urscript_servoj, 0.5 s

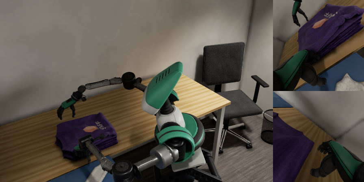R joints -60 130 62 60 129 -39 -31, 731 -353 100, 16 8 -98, 89 41 17, 70, tips 15 4 124, 21 89 125, 4 89 125, -13 90 122, -28 92 108. L joints 103 34 -91 92 90 -54 -4, 569 4 45, -1 6 -100, -47 88 6, 70, tips 15 -4 125, 21 -89 125, 4 -89 125, -12 -90 121, -27 -92 108. Torso joints 145. Base. Camera 298 1257 1209, -3 -86 -50, -100 6 -4
servoj([-1.0394, 2.2646, 1.0865, 1.0405, 2.2554, -0.6741, -0.5435]) # right
rq_move(68) # right
set_thumb([0.015, 0.004, 0.124]) # right
set_index([0.021, 0.089, 0.125]) # right
set_middle([0.004, 0.089, 0.125]) # right
set_ring([-0.013, 0.090, 0.122]) # right
set_little([-0.028, 0.092, 0.108]) # right
servoj([1.7955, 0.5856, -1.5951, 1.6144, 1.5632, -0.9404, -0.0694]) # left
rq_move(69) # left
set_thumb([0.015, -0.004, 0.125]) # left
set_index([0.021, -0.089, 0.125]) # left
set_middle([0.004, -0.089, 0.125]) # left
set_ring([-0.012, -0.090, 0.121]) # left
set_little([-0.027, -0.092, 0.108]) # left
set_torso([0.145])
set_base([0.000, 0.000, 0.0000])

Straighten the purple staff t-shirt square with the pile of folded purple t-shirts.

servoj([-1.1469, 2.3525, 1.0141, 0.9024, 2.5964, -0.5960, -0.8833]) # right
rq_move(67) # right
set_index([0.021, 0.090, 0.125]) # right
set_little([-0.027, 0.092, 0.109]) # right
servoj([1.7987, 0.5853, -1.5939, 1.6152, 1.5642, -0.9434, -0.0688]) # left
rq_move(68) # left
set_index([0.021, -0.090, 0.125]) # left
set_middle([0.004, -0.090, 0.125]) # left
set_little([-0.028, -0.091, 0.109]) # left
set_base([0.000, 0.000, 0.0001])
